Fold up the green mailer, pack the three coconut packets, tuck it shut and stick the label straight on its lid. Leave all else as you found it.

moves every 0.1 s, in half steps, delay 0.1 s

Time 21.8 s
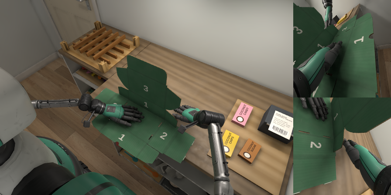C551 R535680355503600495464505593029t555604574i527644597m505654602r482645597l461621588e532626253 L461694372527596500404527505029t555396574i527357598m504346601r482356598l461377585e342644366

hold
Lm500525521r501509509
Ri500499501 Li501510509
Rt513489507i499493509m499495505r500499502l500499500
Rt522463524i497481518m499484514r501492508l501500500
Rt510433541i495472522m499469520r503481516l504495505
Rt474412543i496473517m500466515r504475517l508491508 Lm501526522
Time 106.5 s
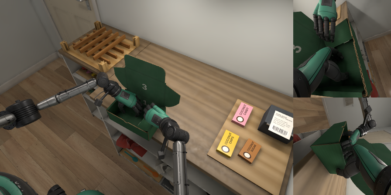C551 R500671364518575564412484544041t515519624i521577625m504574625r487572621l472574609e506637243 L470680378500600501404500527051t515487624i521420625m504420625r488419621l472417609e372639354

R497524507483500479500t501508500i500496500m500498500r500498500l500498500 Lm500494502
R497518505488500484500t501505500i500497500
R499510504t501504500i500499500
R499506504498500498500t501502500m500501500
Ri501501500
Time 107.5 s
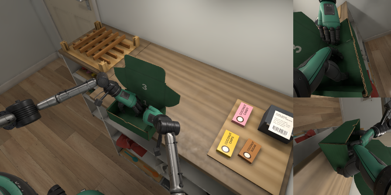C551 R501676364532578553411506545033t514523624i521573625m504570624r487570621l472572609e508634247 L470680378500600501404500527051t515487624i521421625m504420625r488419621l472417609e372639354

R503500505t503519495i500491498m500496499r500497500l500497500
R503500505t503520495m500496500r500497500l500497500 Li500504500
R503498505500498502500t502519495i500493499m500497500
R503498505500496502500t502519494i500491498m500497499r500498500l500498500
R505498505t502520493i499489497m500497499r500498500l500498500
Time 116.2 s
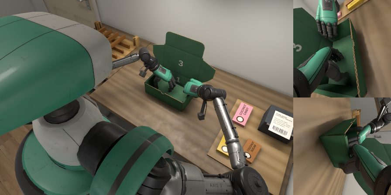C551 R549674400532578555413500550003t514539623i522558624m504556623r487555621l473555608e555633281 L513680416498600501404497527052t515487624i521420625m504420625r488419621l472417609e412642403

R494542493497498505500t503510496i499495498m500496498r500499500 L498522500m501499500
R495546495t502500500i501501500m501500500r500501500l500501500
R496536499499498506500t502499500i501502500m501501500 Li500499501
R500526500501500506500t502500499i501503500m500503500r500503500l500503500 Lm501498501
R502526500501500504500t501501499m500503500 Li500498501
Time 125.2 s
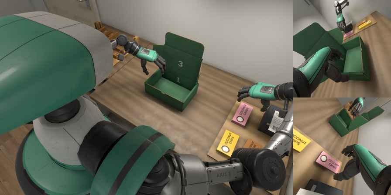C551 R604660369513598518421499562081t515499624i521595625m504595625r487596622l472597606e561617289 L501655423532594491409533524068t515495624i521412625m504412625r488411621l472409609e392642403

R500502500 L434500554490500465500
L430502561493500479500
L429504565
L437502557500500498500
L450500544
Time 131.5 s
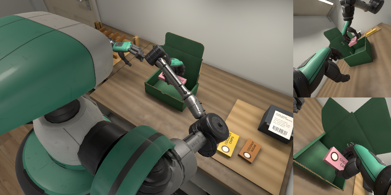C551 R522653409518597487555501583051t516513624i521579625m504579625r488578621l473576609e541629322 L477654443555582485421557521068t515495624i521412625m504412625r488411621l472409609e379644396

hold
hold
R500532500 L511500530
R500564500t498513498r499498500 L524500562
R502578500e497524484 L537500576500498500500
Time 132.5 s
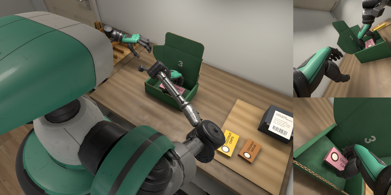C551 R522675410518598487555500583051t514513624i521579625m504579625r487578622l473576609e539636319 L489654462556582485421558520068t515495624i521412625m504412625r488411621l472409609e400638407

R500520500t500503500i500498500m500499500r500499500 L534500476
R498514500500500498500t500499500i500501500m500501500r500501500l500501500 L524500478500500500500
R498508500t500499500i500502500m500502500r500502500l500502500 L511500487
Rt500499500i500502500m500502500r500503500l500503500
Rt500498500i500503500m500503500r500503500l500503500
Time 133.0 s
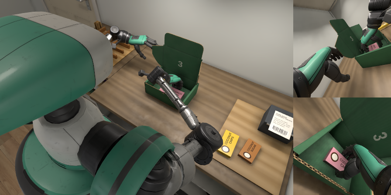C551 R522681410519597488555500583054t514511624i521579625m504580625r487579622l473577609e538638318 L497654457555582485421557520068t515495624i521412625m504412625r488411621l472409609e404639406

Rt500495500i500507500m500506500r500507500l500507500
Rt500492500i501513500m500509500r500510500l500514499
Ri501514500r501508500
Rt501497500i501511500
Ri501506500
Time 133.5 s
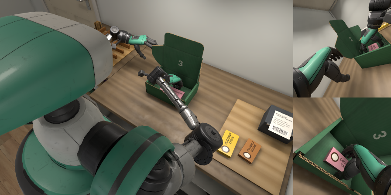C551 R522681410519597488555500584072t514503624i521591625m504589625r487590622l473592608e538638318 L497654457556582485421557520068t515495624i521412625m504412625r488411621l472409609e404639406

hold
Ri501501500 L500498502
Ri501499500
Ri500498500
Ri500497500
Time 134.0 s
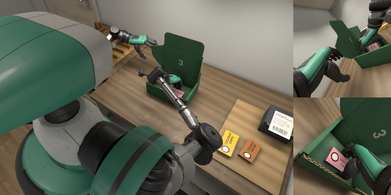C551 R522681410519597488555500583075t515503624i521596625m504590625r487591622l473592608e538638318 L497654457556582485421557520068t515495624i521412625m504412625r488411621l472409609e404639406

Ri500496500
R500504498i500495500 L497500497
R500510498i500495501 L494500491e484502500
R500516498t500501501i500495501 L485500481
R500520498i500495501 L476500464500502500500
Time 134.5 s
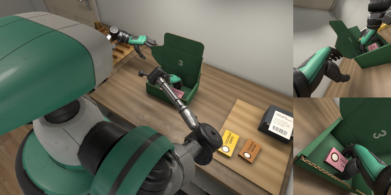C551 R522681410519597488555499584075t514502624i521593625m504590625r487591622l473592608e538638318 L496654456556582486421557520068t515495624i521412625m504412625r488411621l472409609e402639406

L473500453500508500500
R501522496i501497501 L480500447500516500500
Rt503506501i501496501m500499500 L494500444500522500500
Rt503511501i501494501m500497500 L508500443498526500500
Rt503514500i501492500 L520500444498526500500i502499500
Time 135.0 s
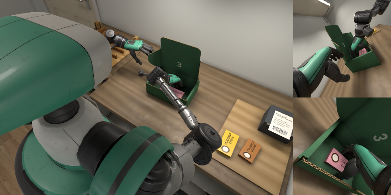C551 R522681410519597488555499583074t512502625i519593625m504590625r487591622l473592608e538639318 L491654443554582480424557530067t515495624i520413625m504412625r488411621l472409609e394643402

R503522495498500500500 L529500446500526500500
Rm500499500 L536500449500522500500i502498500
R505520497t503512500 L543500454500518500500
Rt503508501i502493501m500501500 L542500460500514500500i499500500
Rt503505501i502495501 L536502467500510500500i499500500l500499500
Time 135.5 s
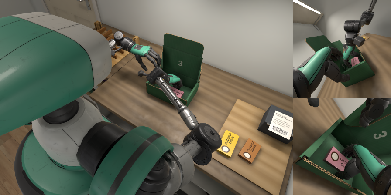C551 R522681410519598488555499583069t512506624i519592625m504587625r487591622l473592608e538639318 L499654428549582469431557544068t515495624i522412625m504412625r488412621l472411609e400644402

Rt503502501m500502500 L526502480500506500500
Rt503500500i501497500
Rt503499500i501498500 L504500501l500498499
Rm500501500
Rt503498500
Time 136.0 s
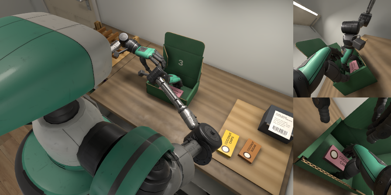C551 R522681410519598488555499583068t512507624i520591625m504589625r487591622l473592608e538639318 L503654424548582468433558547068t515495624i521412625m504412625r488411621l473411609e404645402

Ll499498500
Ri501499501 Ll499498500
L505502503
Ll499499500
hold
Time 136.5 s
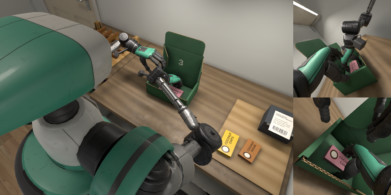C551 R522681410519598489555499583069t512507624i520591625m504590625r488591622l473592608e538639318 L503654425548582468433558547068t515495624i521412625m504412625r488411621l473409609e404644402

hold
Rt503497500 L472502504498496500500l498500500
L443502509498490500500e433504493
L425502513500482502500e411504485
L421500516500476502500
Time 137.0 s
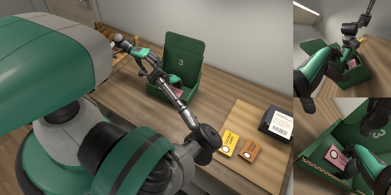C551 R522681410519598489555499584069t512506624i520591625m504590625r487591622l473592608e538639318 L495654426549582470431558543068t515495624i521412625m504412625r488411621l472409609e398645401

L418502518498468500500l501500500
R503516495 L419500522494462501500t500496500i500503500m500503500r500503500l501504501
R503502495 L444492525480466511500t500495500m500501500
R503480493499500504500 L475486526463472517500t501483499i500508500m500504499
R505446493504498509500 L502480528449478522500t500496500i500502500m500501500r499501500
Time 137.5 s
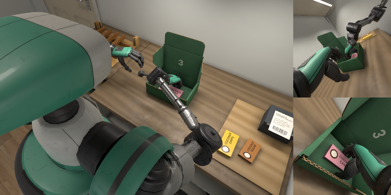C551 R522681410519598488555500584071t515505624i521591626m504590625r488591622l473592608e538639318 L477653431553582477419556515062t515491624i521415625m504413625r488414621l472413610e374645393

R503420487510494516500t500499500m500501500e531478481 L518476527440482524500t500503500m500502500
R501410479513492520500t500499500 L524474523436484525500r500501500
R501412469513490522500 L523476521434484525500i500499500
R496428446510490518500 L524478523436484525500
R494448419505488511500 L524480525437482520500
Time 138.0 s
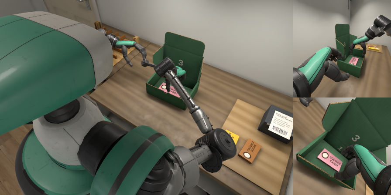C551 R522660404504600499550499587072t515503624i521590626m504591625r488591622l473592608e546635311 L481646436542569441409534474059t515490624i521416625m504416625r488415621l472413610e380639401

R509466402501486506500 L529482530443478513500
R530478395498486502500 L535484537451474503500
R561488398498486500500e542470376 L538486541456470497500e524502505
R586494407498486500500t500497500i500503500m500503500r500503500l499503499e537454363 L535488539460470497500
R593498414498478500500t500491500i500509500m500508500r500508500l499507497 L527492529469476497500
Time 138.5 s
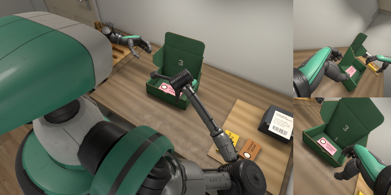C551 R531653379500600501539499592072t515503624i521590626m504591625r488591622l473592608e556632286 L490640445554538425417509444059t515490624i521416625m504416625r488415621l472413610e390638405

R586500419498468500500t500487499i500510500m500513500r500510500l500508496 L518496518481484496500
R574502428498452500500t500489499i500508499m500511500r500509500l500508496 L508498510491492498500
R562504437498438500500i500506499r500507500l499507496
R557504442498432500500 L500500500
R557504444498430500500
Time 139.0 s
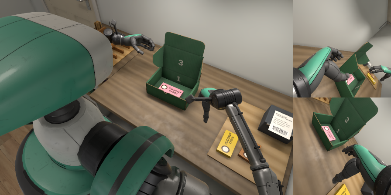C551 R551653360500600500498500600096t515489623i521604625m504605625r487605622l473601604e558614254 L493639449562527427423503436059t515490624i521416625m504416625r488415621l472413610e392639405

R559506442500428500500
R557508442500428500500
R555514443500428500500
R551522444498428500500
R544524451498438500500
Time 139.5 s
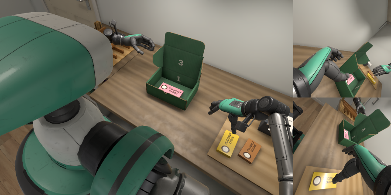C551 R566655345500600501438499579096t515489623i521603625m504605625r487606622l472601604e557608248 L493639449562527427423503436059t515490624i521416625m504416625r488415621l472413610e392639405

R533522464498452500500
R516516480496474501500
R503508493496490501500
hold
hold
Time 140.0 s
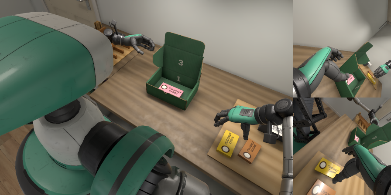C551 R572659338499600500418499558096t515489623i521603625m504605625r487606622l472601604e558614253 L494639449562527427423503436059t515490624i521416625m504416625r488415621l472413610e392639405

hold
hold
L500498498
L498498498
hold
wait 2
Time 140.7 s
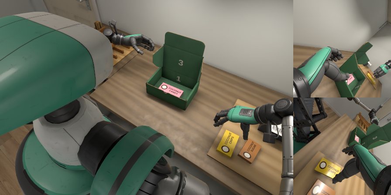C551 R572659338500600500418500558096t515489623i521603625m504605625r487606622l472601604e558614253 L493639449562527427423503436059t515490624i521416625m504416625r488415621l472413610e391639404

R502530500
R502560500
R502572500
R502564500t500506501i500498500m500498500r500498500l500496502
R500552500t500508501i500496500m500495500r500496500l500495503
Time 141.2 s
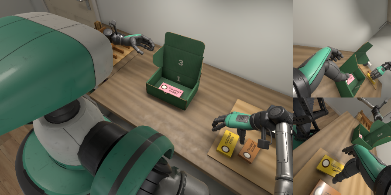C551 R572671338499600500418500558096t515489623i521603625m504605625r487605622l473601604e557617254 L493639449562527427423503436059t515490624i521416625m504416625r488415621l472413610e391639404

R500538500t500507501r500496500l500495503
R498528500t500505500i500501499m500495500r500496500l500496502
R500520500t501500500m500495500r500496500l500496502
R500510500t500499500i500504498m500495500r500496500l500495502
Ri500509498m500495500r500496500l500495501
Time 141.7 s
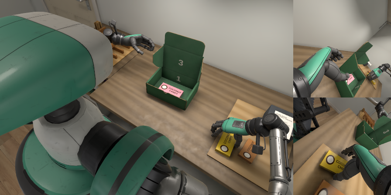C551 R573680338499600500418500558084t515497624i521595627m504597625r488599622l473592608e557620255 L493639449562527427423503436059t515490624i521416625m504416625r488415621l472413610e391639404

Rm500495500r500496500l500495501
Rm500495500r500496500l500496500
Rm500495500r500496500l500496500
Rm500495500r500496500l499497500
Rm500495500r500496500l499496500
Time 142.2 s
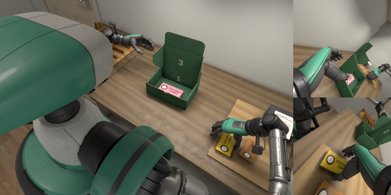C551 R572680339499600500418500558085t515496624i521602626m504589625r488592622l473583609e557621255 L493639449562527427423503436059t515490624i521416625m504416625r488415621l472413610e391639404

Rm500495500r500495500l500496500
Rm500495500r500495500l500496500
Rm500495500r500495500l500496500
Rm500495500r500495500l500496500
Rm500495500r500495500l500496500
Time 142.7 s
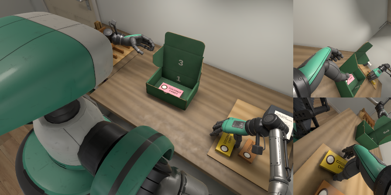C551 R572680339499600500418500558081t515496624i521602625m504581625r488585622l472577609e557621255 L493639449562527427423503436059t515490624i521416625m504416625r488415621l472413610e391639404

Rm500495500r500495500l500496500
Rt500503501i500501500m500499500r500504500l500513500
Rt500508501i500498500m500498499
Ri500498501
Rt500506501i500498501r500501500
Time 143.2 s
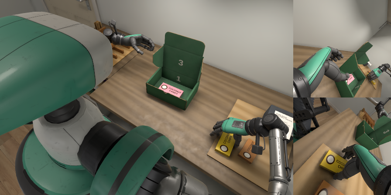C551 R572680339499600500418500558074t515501625i521600626m504578625r488585622l472588610e557621255 L493639449562527427423503436059t515490624i521416625m504416625r488415621l472413610e391639404

Rt500506500i500497501m500498500r500499500l500499500
Rt500506500i500496501m500497500
Rt500506500
Rt500506500i500499500m500497499r500499500l500499500
Rt500506500i500499500m500496499
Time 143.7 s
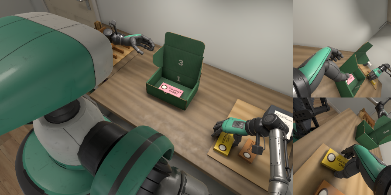C551 R572680339499600500418500558064t515507626i520594628m504577625r488585622l473587610e557621255 L493639449562527427423503436059t515490624i521416625m504416625r488415621l472413610e391639404

Rr500499500
Rm500495499r500499500
hold
Rt499505500l500499500
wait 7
Rt499505500
hold
hold
hold
hold
hold
R500496500t498505500
R500492500
R500492500
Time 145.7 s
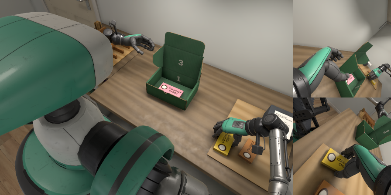C551 R572680339499600500418500558060t515508626i520590628m504577625r488584622l473585610e557621255 L493639449562527427423503436059t515490624i521416625m504416625r488415621l472413610e391639404

hold
Rt500505500
hold
hold
R500502500t500503500i500502500m500497500
R500504500t499500500i500501500m500500501
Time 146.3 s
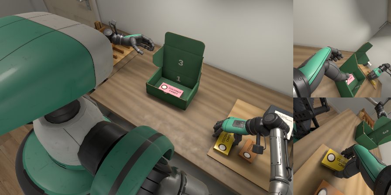C551 R572679339499600500418500558061t515508626i520590628m504577625r488584622l473585610e557620255 L493639449562527427423503436059t515490624i521416625m504416625r488415621l472413610e391639404

Rt500499500m500501500r500501500l500501500
Rt500498500i500501500m500501499r500502500l500502500
R500500498t500498500m500502499r500503500
R502498498t500497499i501510497m500497500r500497500l500498500
R505496497i501508497m500496500r500495500l500496500
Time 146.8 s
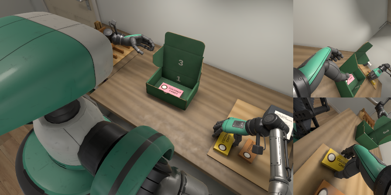C551 R572680338499600500418500558065t515505625i520592628m504579625r488586622l473587610e557620255 L493639449562527427423503436059t515490624i521416625m504416625r488415621l472413610e391639404

R505496497t501500499i500506498m500495500
R503496497t501503499m500495500r500495500l499497499
Rt500504500m500495500r500495500l500497500
Rt500499500m500501500r500495500l500496500
Rt500504500i501507498m501499499r500505500l500505500
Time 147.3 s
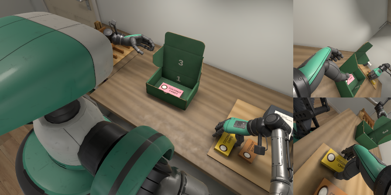C551 R573679338499600500418500558065t515505624i520595627m503574626r488577622l473581609e557620255 L493639449562527427423503436059t515490624i521416625m504416625r488415621l472413610e391639404

Rt500510500i500505499m501498499
Rt500515500i500501500m500495499
Rt500514500m500494499
Ri500497501m500492499l500499500
Rm500490498
